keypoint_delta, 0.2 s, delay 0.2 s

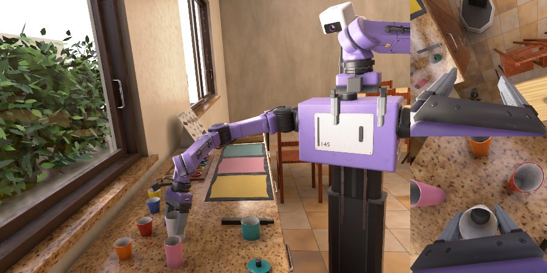R -158 496 857, -27 94 -21, -60 0 80, 70. L 382 168 730, 0 100 0, 78 0 -63, 94. Base. Camera 543, -2 23 97, 99 10 0

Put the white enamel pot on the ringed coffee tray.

R500500501492500509507500490 L500500500 B500500500
